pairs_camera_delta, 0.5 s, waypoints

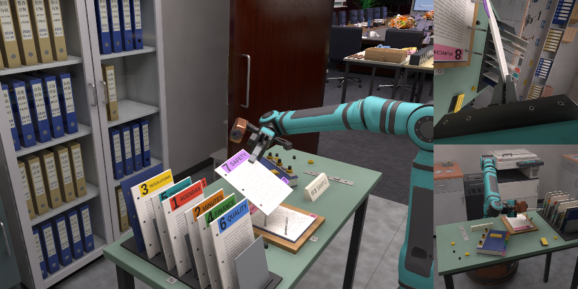R 112 54 1218, -42 56 -71, 26 -67 -69, 4. Base. Camera 695, 0 -93 -38

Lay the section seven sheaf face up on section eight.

position x=+62 y=+53 z=+19 rotation rx=-12.3 ry=+10.9 rz=-19.9 grip=-4 | base forward=+0 left=+0 turn_left=+0.0
